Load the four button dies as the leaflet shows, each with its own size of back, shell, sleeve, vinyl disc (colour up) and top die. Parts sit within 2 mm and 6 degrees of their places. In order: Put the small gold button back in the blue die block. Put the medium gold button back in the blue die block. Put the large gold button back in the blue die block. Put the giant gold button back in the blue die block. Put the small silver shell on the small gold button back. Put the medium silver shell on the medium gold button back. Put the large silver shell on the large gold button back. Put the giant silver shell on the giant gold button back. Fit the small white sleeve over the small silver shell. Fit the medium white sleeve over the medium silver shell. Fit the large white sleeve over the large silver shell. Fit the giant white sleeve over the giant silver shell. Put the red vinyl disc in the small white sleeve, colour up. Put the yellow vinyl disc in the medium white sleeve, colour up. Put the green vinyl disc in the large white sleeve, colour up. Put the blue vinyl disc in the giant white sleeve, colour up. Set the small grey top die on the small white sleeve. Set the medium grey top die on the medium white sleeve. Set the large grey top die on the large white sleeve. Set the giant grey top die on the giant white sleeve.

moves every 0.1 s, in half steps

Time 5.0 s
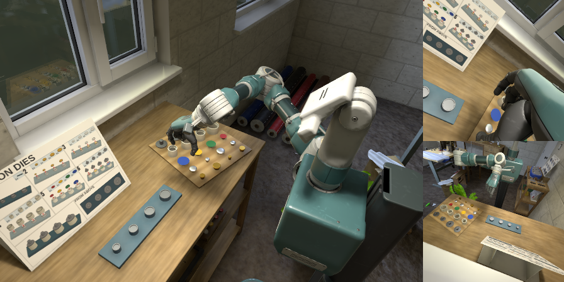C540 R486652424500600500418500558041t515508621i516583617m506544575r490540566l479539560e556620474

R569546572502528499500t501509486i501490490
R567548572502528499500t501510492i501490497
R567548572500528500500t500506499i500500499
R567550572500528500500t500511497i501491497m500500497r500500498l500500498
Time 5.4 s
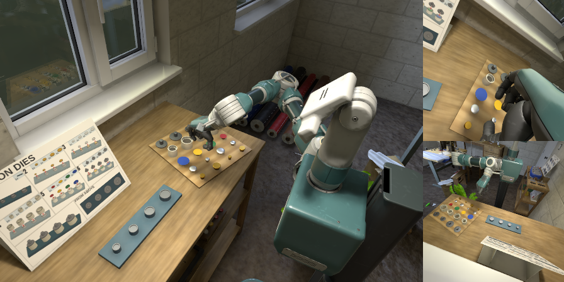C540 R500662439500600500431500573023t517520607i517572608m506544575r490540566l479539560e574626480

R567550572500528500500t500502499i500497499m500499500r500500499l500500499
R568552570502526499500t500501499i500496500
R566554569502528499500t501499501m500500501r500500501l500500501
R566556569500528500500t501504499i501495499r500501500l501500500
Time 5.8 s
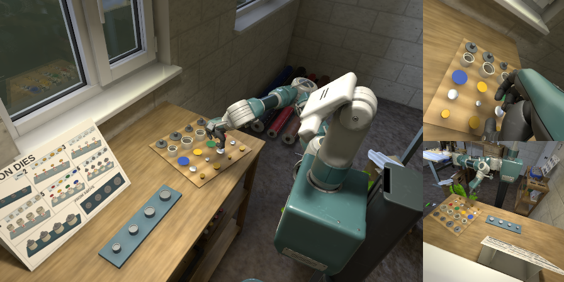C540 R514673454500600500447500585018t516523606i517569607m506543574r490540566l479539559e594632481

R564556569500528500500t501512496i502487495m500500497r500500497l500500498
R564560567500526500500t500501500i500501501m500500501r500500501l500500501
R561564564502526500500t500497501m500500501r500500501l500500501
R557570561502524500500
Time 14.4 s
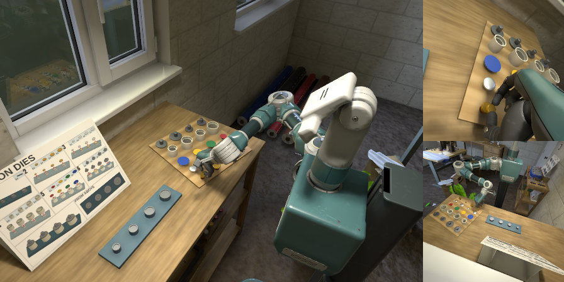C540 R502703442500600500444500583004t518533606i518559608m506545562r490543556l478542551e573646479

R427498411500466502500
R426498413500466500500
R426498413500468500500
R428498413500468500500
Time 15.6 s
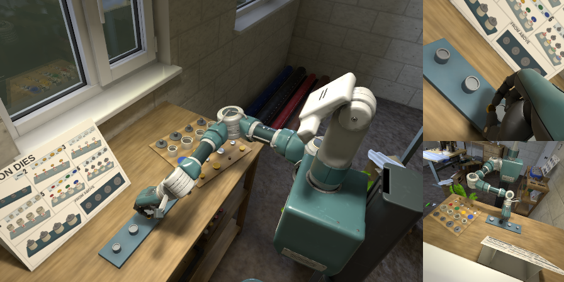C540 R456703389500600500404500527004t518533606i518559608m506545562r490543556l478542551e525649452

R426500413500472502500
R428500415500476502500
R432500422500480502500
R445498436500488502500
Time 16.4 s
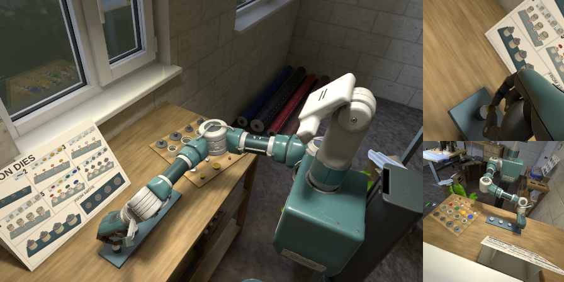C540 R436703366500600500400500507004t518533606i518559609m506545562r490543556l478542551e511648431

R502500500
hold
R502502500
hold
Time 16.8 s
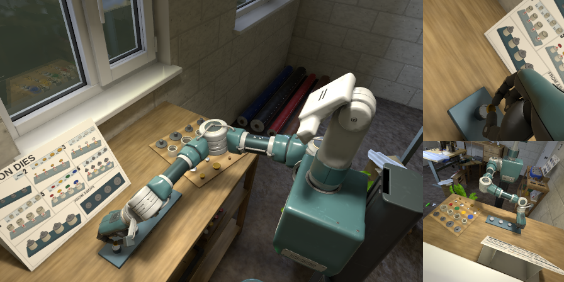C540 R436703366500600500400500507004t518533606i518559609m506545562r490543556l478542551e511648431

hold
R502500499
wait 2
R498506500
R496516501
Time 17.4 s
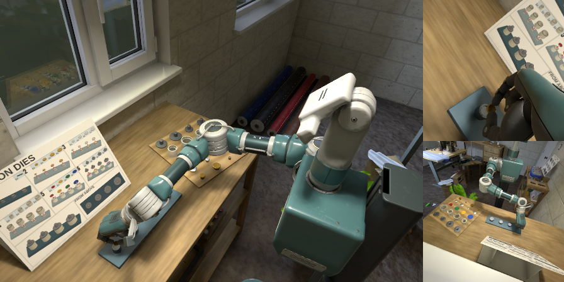C540 R436704366500600500400500507004t518533606i518559609m506545562r490543556l478542551e511649432

R496522501
R500520500
R502514499
hold
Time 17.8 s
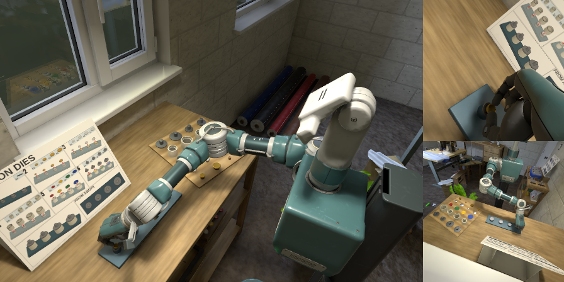C540 R436708367500600500400500507004t518533606i518559609m506545562r490543556l478542551e511650431

R500500498
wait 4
R502498499
hold
R500498498
R500498498
hold
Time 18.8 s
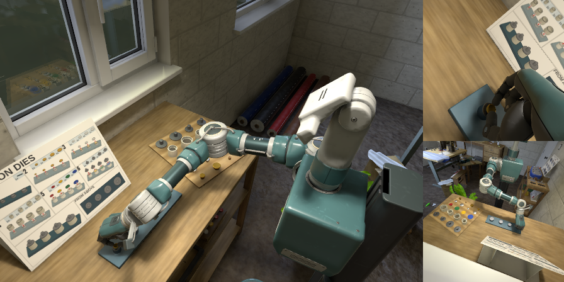C540 R436708367500600500400500507004t518533606i518559609m506545562r490543556l478542551e511650431

R502500499
R502502499
R502504499
R500504498
R500504498
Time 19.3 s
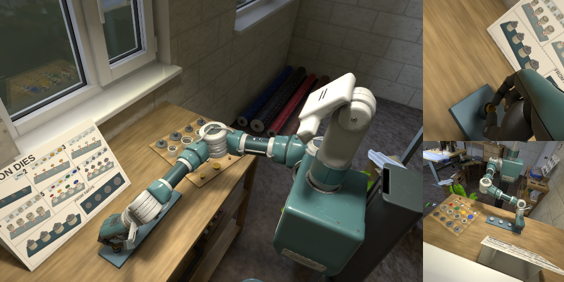C540 R436708367500600500400500507004t518533606i518559609m506545562r490543556l478542551e511651431

R500504498
R502504499
R502504499
R502506499
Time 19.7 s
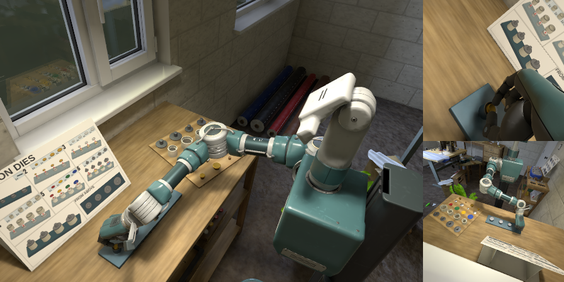C540 R436709367500600500400500507004t518533606i518559609m506545562r490543556l478542551e511651431

R502506499
R502500499
hold
hold
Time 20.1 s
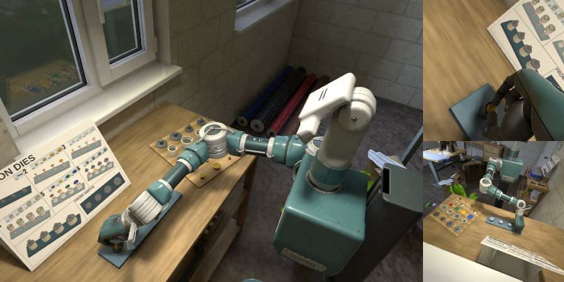C540 R436709367500600500400500507004t518533606i518559609m506545562r490543556l478542551e511651431

hold
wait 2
R500498498t500502499i501496498
Rt500499500i500499500
Ri500501500
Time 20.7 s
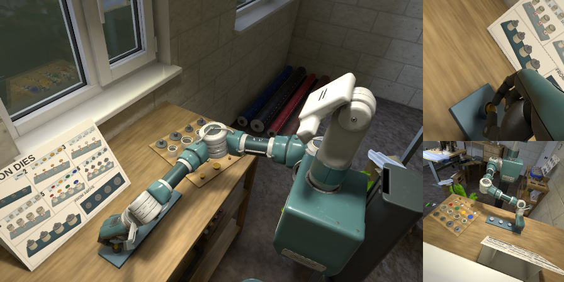C540 R436709367500600500400500507004t518533606i518559609m506545562r490543556l478542551e511651431

R502498499t500498500i500502500
Rt500497500i500503500
Rt500494500i499507499m500499505r500499502l500499501
Rt500497500m500499506r500498506l501498505
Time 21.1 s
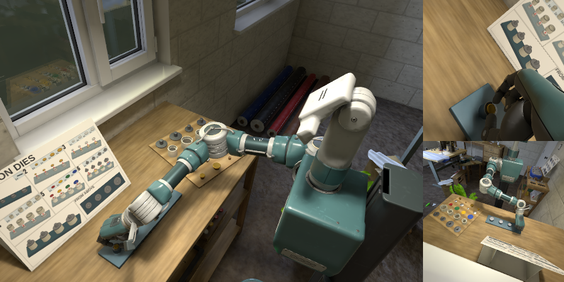C540 R436709367500600500400500507011t517528606i518564608m506544565r490543557l478541551e511651431

R500498498t500498500m500500506r500498504l500499504
R502496500t500499500i500503500m500500506r500499507l500499503
R510482509t500497500i500503500m500500505r500499505l501498503
R523470524m500499504r500499505l501498503
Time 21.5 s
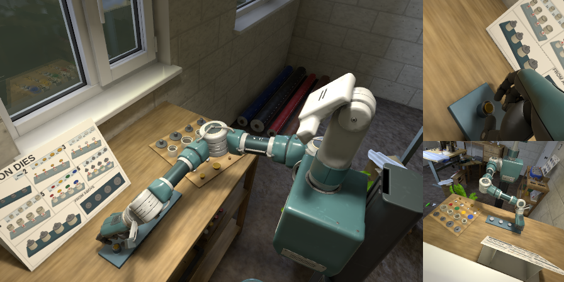C540 R437707368499600500400499507016t518526606i517568608m506544572r490540564l479539557e512650432

R543468551500502500500r500500502
R562478574500504498500m500500501r500500501l500500501
R572488587500508498500m500500501l500501501
R575494590500510500500
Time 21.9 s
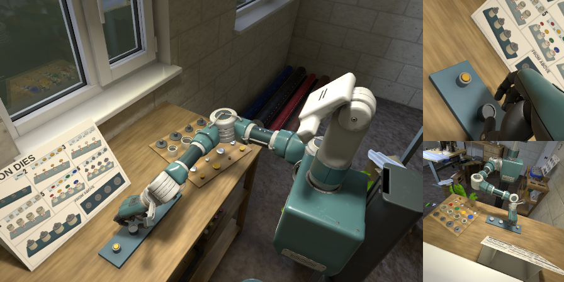C540 R449703383500600500401500511017t517525606i517569608m506544574r490540566l478538558e520647446

R577498590500510500500
R578498588500510498500l501500501
R576500588500512498500
R576500588500512498500
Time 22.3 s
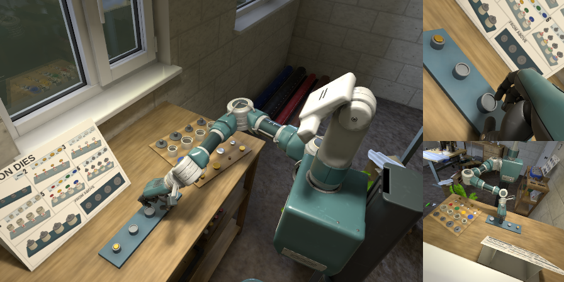C540 R464702402499600500402499519017t517525606i517569608m506544574r490540566l479539559e535646463

R576500588500510498500
R576500588500510498500
R574500587500510498500
R574500587500510498500
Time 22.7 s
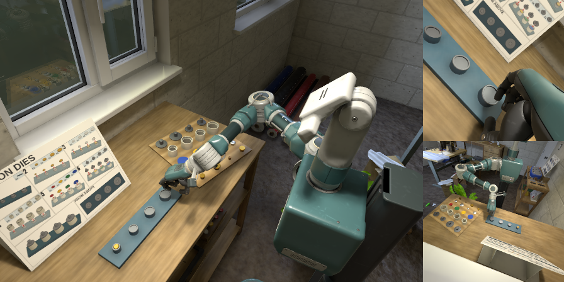C540 R480702420500600500403500526017t517525606i517569608m506544574r490540566l479539559e556644475

R576500588500510498500
R576502588500512498500
R574502586500510498500
R571504583502508499500
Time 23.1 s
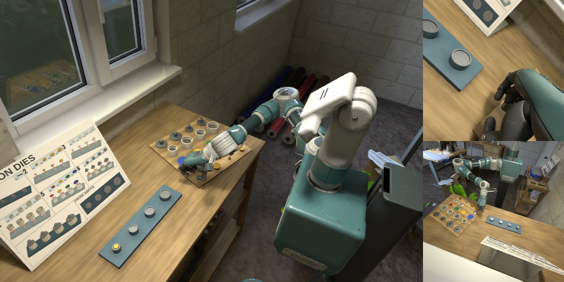C540 R495703438500600500405500533017t517525606i517569608m506544574r490540566l479539559e580642481

R559506570502506500500
R545510552
R525508526500502500500
hold
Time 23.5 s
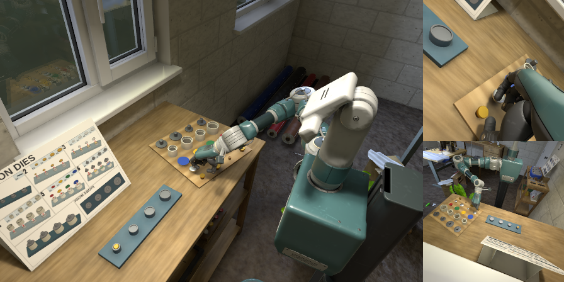C540 R503704448500600500406500535017t517525606i517569608m506544574r490540566l479539559e596640481

hold
hold
R500512498
R500526498
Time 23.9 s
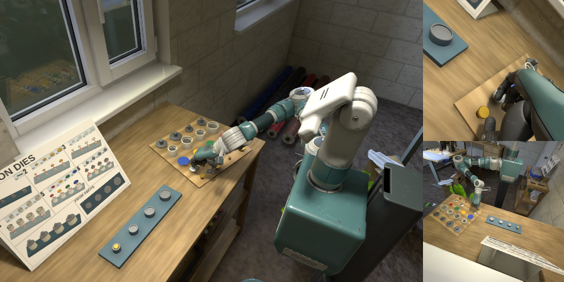C540 R503706448500600500406500535017t517525606i517569608m506544574r490540566l479539559e596641481

R500530498
R501526496500502498500
R501520496
R501516496500500500500
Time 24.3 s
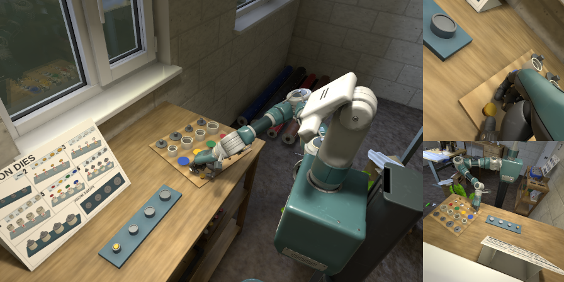C540 R502711448501600500407501536017t517525606i517569608m506544574r490540566l479539559e594643481

R500510498
hold
hold
Rt500503500i500497500
Rt500505500i500495500
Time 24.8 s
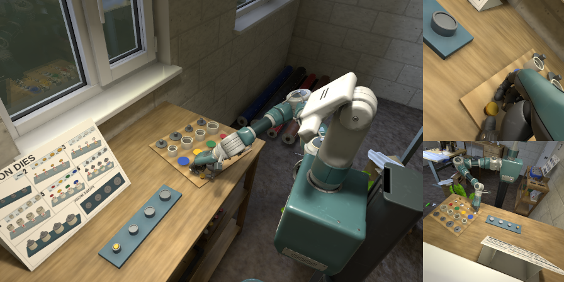C540 R502712448501600500407501536015t517526606i517568608m506544574r490540566l479539559e594643481

Ri500495500
Ri501495500
Rt500502500i501495500
Ri501495500
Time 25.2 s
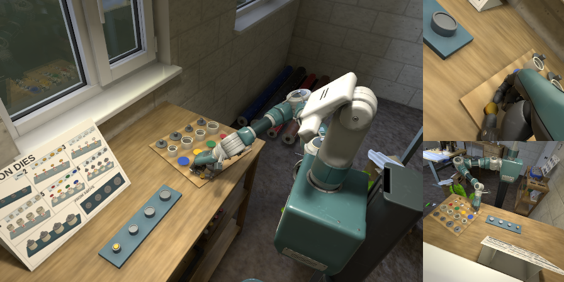C540 R502712448500600500407500536009t517529607i518562608m506544574r490540566l479539559e594643481

Rt500498500i500499500
Rt500501499i500498498m500500499r500500499l500501499
Rt500503498i500497498m500500497r500500497l500500498
Rt500504498i500496498l500500497
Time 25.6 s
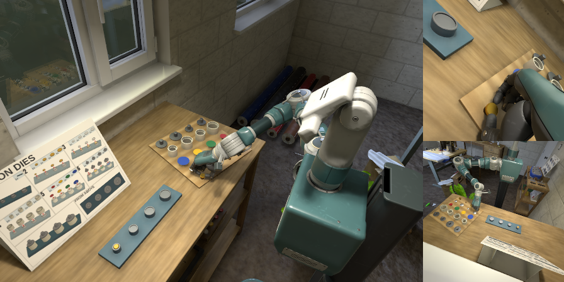C540 R502712448500600500407501536009t517529606i518562608m506544572r490540564l479539558e594643481

Ri501495498m500500497r500500497l500500497
Rt500504498i501494498m500500497r500500497
Rt500505498m500500497r500500497l501501498
Ri501493497m500500497r500500497l501501498
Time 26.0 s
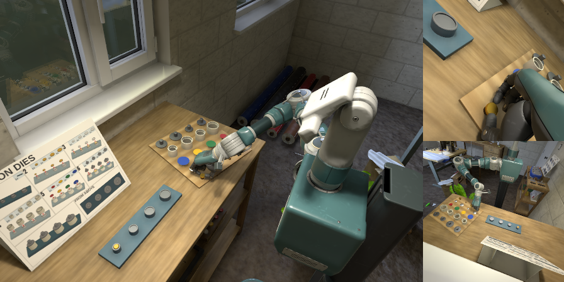C540 R502712448500600500407500536008t517530607i518562608m506544569r490540561l479540555e594643481

hold
Rm500500497r500501497l500501498
hold
Rt500505497m500500497r500501498l500501498
hold
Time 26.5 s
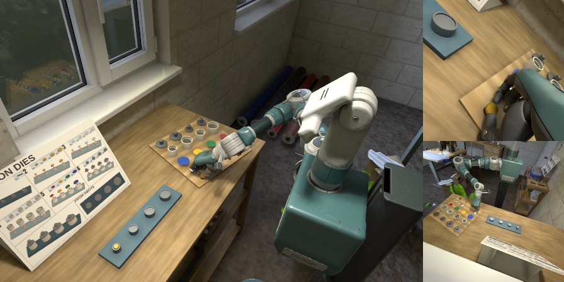C540 R502712448500600500407501536008t517530607i518562608m506544565r490541558l479541552e594643481

R500498498m500501498r500501498
R496480493
R486462482
R465454457502498500500
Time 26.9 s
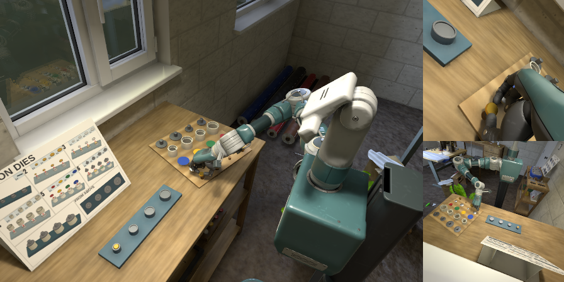C540 R501707446500600500407500536009t517530607i518562608m506545563r490542556l479541551e593642481

R446462434500494500500e418496501
R431474420500492500500e394502495
R427484417500490500500e390504488
R428490415500488500500
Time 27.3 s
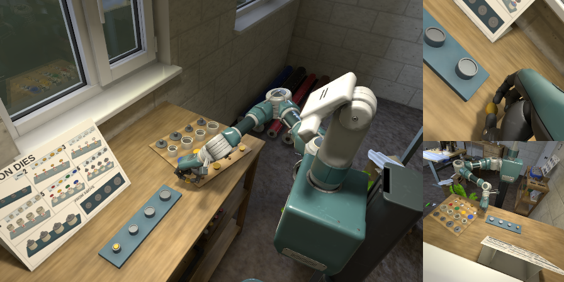C540 R487703430501600500405501530009t517530607i518562608m506545563r490542556l479541551e573643480

R428494415500488500500
R428498415500488502500
R428500413500488502500
R428500415501488502500
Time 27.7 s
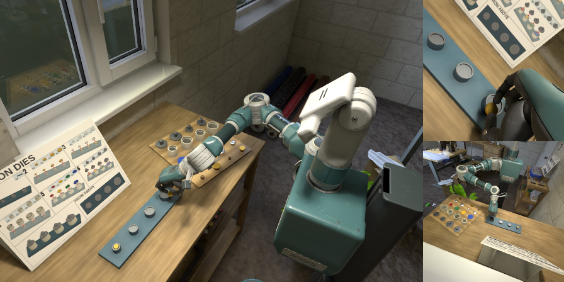C540 R472702413500600500402501522009t517530607i518562608m506545563r490542556l479541551e551645473

R428498415502488500500
R428498415500488500500
R428500415500488502500
R430502415500490502500
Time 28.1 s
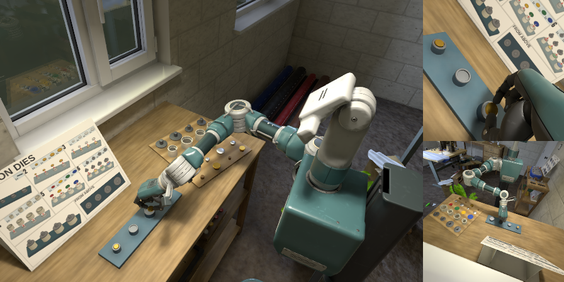C540 R456702396501600500401500513009t517530607i518562608m506545563r490542556l479541551e533646461

R433502418500490502500
R444500431
R459500449500496502500
R478500472
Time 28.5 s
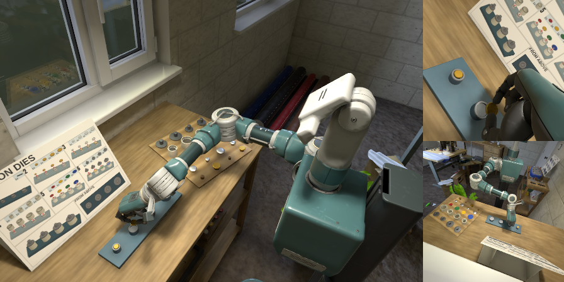C540 R446703384501600500400500509009t517530607i518562608m506545563r490542556l479541551e521647449

hold
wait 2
R500500498
hold
R499500498
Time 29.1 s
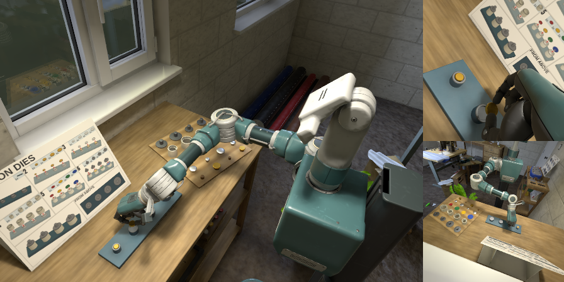C540 R445703383500600500400500509009t517530607i518562608m506545563r490542556l479541551e521647448

hold
R500500498
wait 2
R503514497
R503526497
R503528497
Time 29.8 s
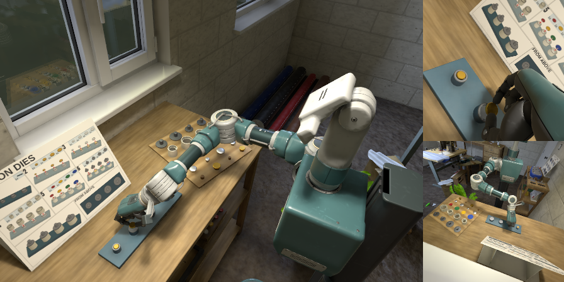C540 R445706383500600500400500509009t517530607i518562608m506545563r490542556l479541551e521649447

R502520499
R502514499
R500510498
hold
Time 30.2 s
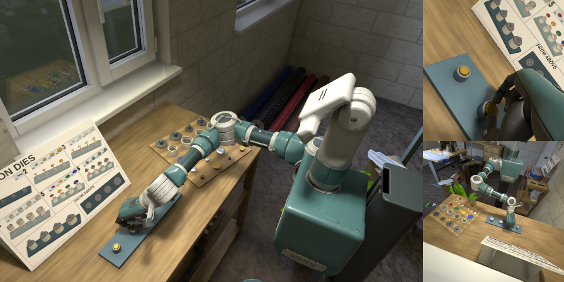C540 R445709384500600500400500509009t517530607i518562608m506545563r490542556l479541551e521651447

R501502496
hold
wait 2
R502498499t500504497i501495498r500501500
Rt500501499i500498499
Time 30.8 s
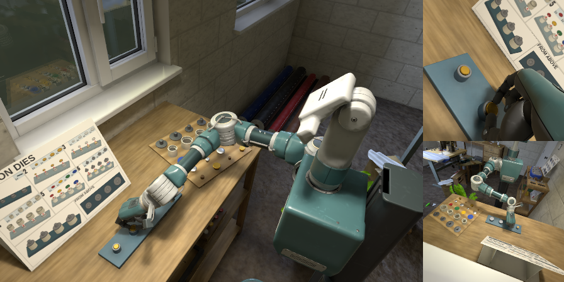C540 R446709383500600500400500509009t517530607i518562608m506545563r490542556l479541551e521651447

Rt500499500i500501500r500499500
R500498498t500498500i500501500r500499500
Rt500497500i500502500
Rt499495501i499506500m500499503r500499502l500499501
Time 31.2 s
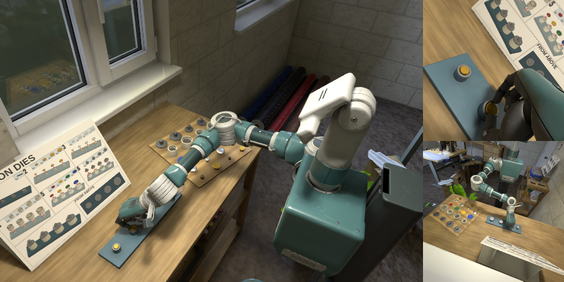C540 R446709384500600500400500509011t517528607i518563608m506545563r490542556l479541551e521651447

Rt499496500i499506500m500500506r500499504l501497503
Rm500500506l500498505
R502496499t500499499m500500506r500500506
R511482507t500497500i500503500m500499505l500500503
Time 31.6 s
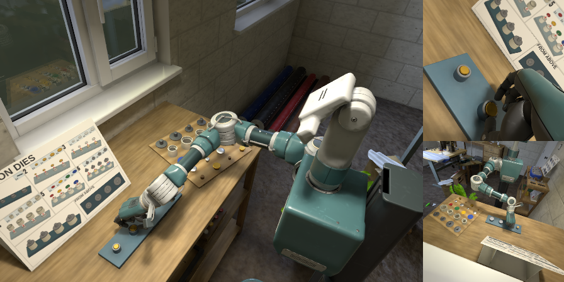C540 R446709384500600500400500509017t517524607i517569608m506544570r490540561l478539556e521650447

R522470520t500497500m500499504r500500504
R543470545502504500500l501500502
R562478566500506498500r500500502
R576486580500510498500l500500502
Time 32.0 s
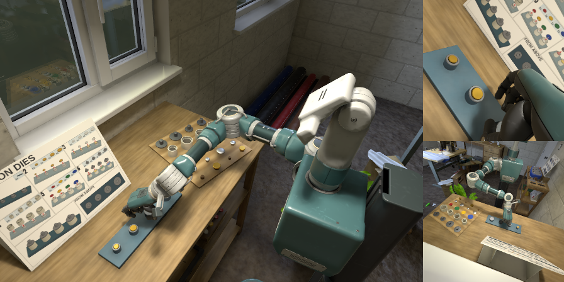C540 R453704392500600500401500511021t517522607i517572608m506543574r491540565l479539558e528647456

R579490583500512500500
R580496581500516500500
R578498580500518498500
R578500580500518498500
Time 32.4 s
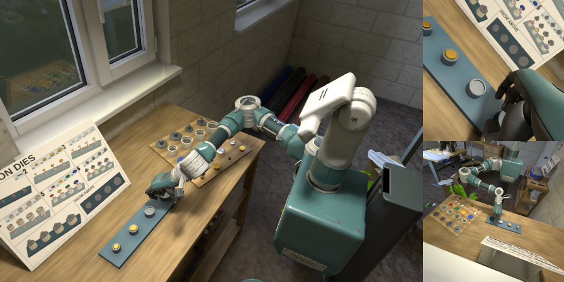C540 R469702409500600500402500522021t517521607i517572608m506543574r491540566l479539559e545646469

R578500580502518499500
R578500580500518498500
R578498580500518498500
R578498580500518500500
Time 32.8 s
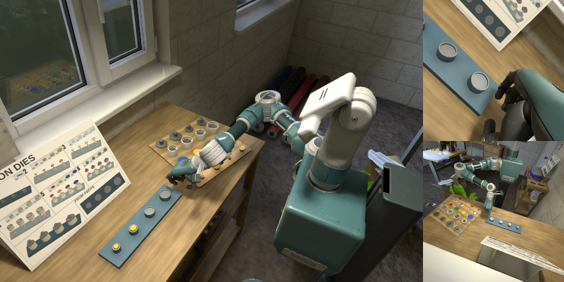C540 R483702424500600500405500532021t517521607i517572608m506543574r491540566l479539559e566644478

R578498580502518500500
R580498581502518499500
R580498581500518498500
R578498580500518498500
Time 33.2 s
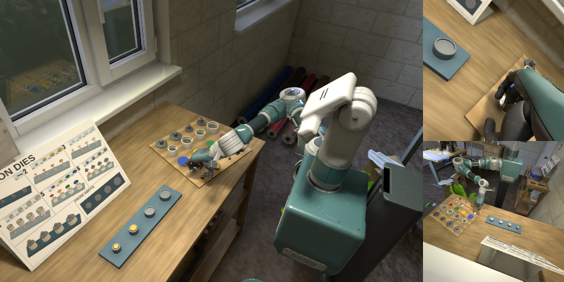C540 R499702441500600501410500544021t517521607i517572608m506543574r491540566l479539559e589641481

R577498582500518498500
R577498582500518500500
R578498580500518500500
R580500581502518499500
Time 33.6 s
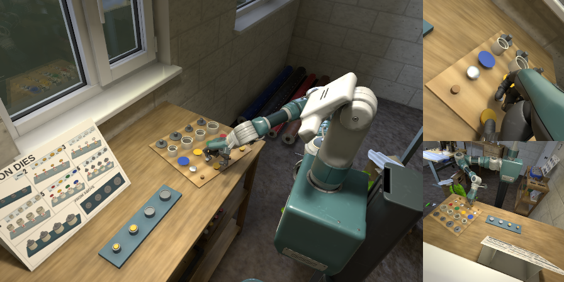C540 R517702460500600500418500557021t517521607i517572608m506543574r491540566l479539559e613637477

R579500583502518499500
R577500582500518500500
R578500580500518500500e585482454
R578500580500514500500e577488453
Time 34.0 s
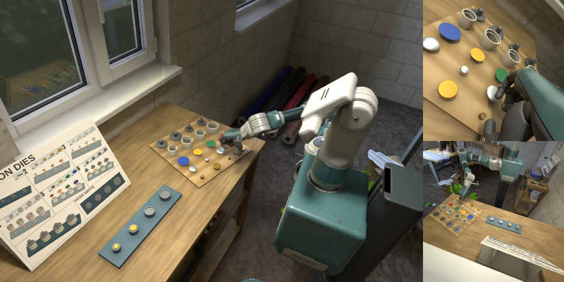C540 R531702475500600500424500565021t517521607i517572608m506543574r491540566l479539559e632633469

R574502577502512500500
R563506564502508500500
R547512546500506498500
R525506524
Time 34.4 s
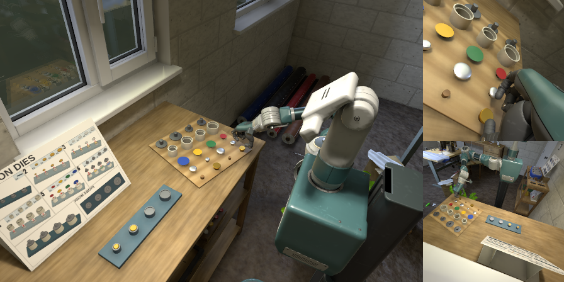C540 R546704491500600500430500571021t517521607i517572608m506543574r491540566l479539559e642630462

R508502508
hold
hold
R499514496
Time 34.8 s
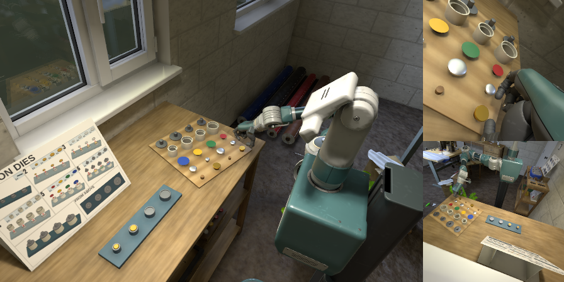C540 R547704492500600500430500571021t517521607i517572608m506543574r491540566l479539559e642630461

R499528494
R501534496
R501528496
R500522498
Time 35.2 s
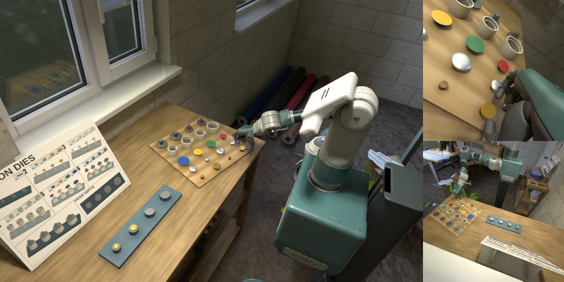C540 R547709492501600500430500571021t517521607i517572608m506543574r491540566l479539559e640630463

R499516498
R499508498
hold
hold
Rt500503500i500497500
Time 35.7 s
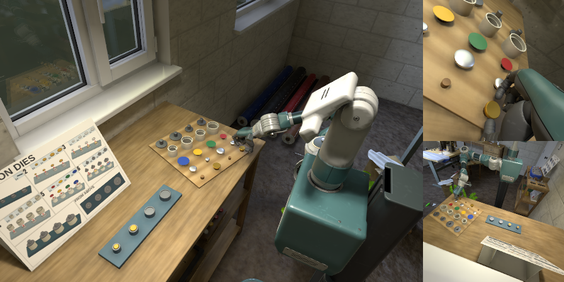C540 R547712492500600500430500571021t517521607i517572608m506543574r491540566l479539559e640631463

R500500498t501505500i501494500
hold
Ri501494500
Rt500502500i500494500
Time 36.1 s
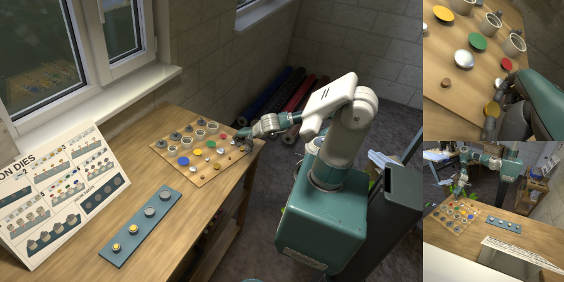C540 R547712492500600500430500572014t517526607i518566608m506543574r491540566l479539559e639631463

Rt500499500i500499500
Rt499500499i500498498r500500499
Rt500503498i501496497m500500497r500500497l501501498
Rt500505498i501495497
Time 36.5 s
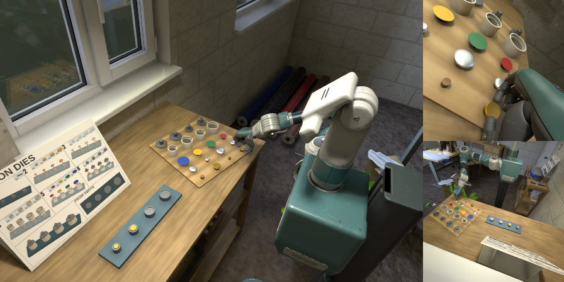C540 R547712492500600500430500571013t517526607i518564608m506543572r491541564l479539558e639631463

Rm500500497r499500497l501501497
Rt500506498i501493498m500500497r499500497
Rm500500497l500500498
Rm500500497r500500497l500500498
